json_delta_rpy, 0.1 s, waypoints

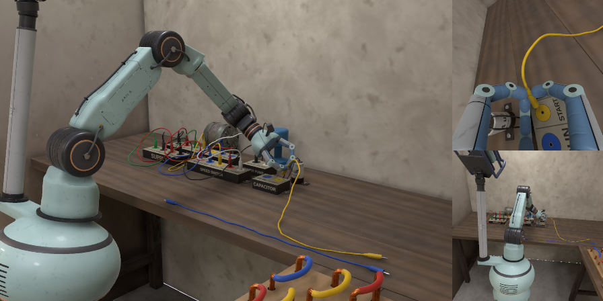R 528 -284 77, 8 -80 -60, -57 46 -68, 6, tips 0 -9 130, 12 9 132, -10 0 131. Base. Camera -757 -1166 560, 72 64 -26, 66 -75 -1

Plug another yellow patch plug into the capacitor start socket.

{"arm": {"position": {"x": 0.0, "y": 0.1, "z": -0.2}, "rotation": {"roll": 0.0, "pitch": 0.0, "yaw": 0.1}, "grip": 0.00, "thumb": {"thumb_x": 0.0, "thumb_y": 5.8, "thumb_z": -4.0}, "index": {"index_x": -12.4, "index_y": -8.6, "index_z": -8.7}, "middle": {"middle_x": 10.4, "middle_y": -0.9, "middle_z": -6.9}}, "base": {"forward": 0.0, "left": 0.3, "turn_left": 0.0}}
